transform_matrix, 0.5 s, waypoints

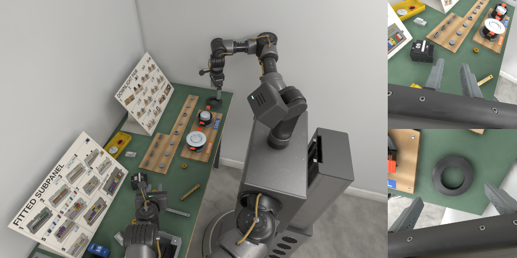R 382 -582 87, 0 1 -100, 51 -86 0, 110. L 449 145 160, 30 -78 -54, -93 -36 0, 30. Base. Camera 148 536 1024, 21 -63 -75, -95 -30 -2
right matrix: 0.859 0.513 0.001 0.382 0.513 -0.859 0.005 -0.582 0.004 -0.004 -1.000 0.087; gripper: 0.110
left matrix: 0.196 -0.932 0.304 0.449 -0.508 -0.361 -0.782 0.145 0.839 -0.001 -0.544 0.160; gripper: 0.030
base: 0.000 0.000 0.000

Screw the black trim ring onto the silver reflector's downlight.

right matrix: 0.858 0.513 0.000 0.388 0.513 -0.858 0.003 -0.581 0.002 -0.002 -1.000 0.004
left matrix: 0.196 -0.932 0.303 0.450 -0.508 -0.361 -0.782 0.145 0.839 -0.001 -0.545 0.160
